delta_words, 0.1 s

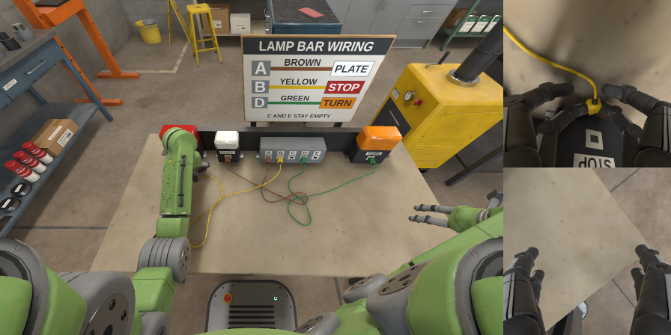R 538 539 177, 24 94 24, 79 -5 -62, 126, tips 18 -74 147, 18 74 147, -18 74 147, -18 -74 147. L -243 659 460, -13 95 28, -91 0 -42, 32, tips 18 24 131, 18 -24 131, -18 -4 141, -18 25 148. Base. Head 0 54. Camera 1490, 0 81 58, 100 0 0

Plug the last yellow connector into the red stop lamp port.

R right 0r500500500 L right 0 close 1t500500500i500500501m500513493r500484495 B500500500 E500500
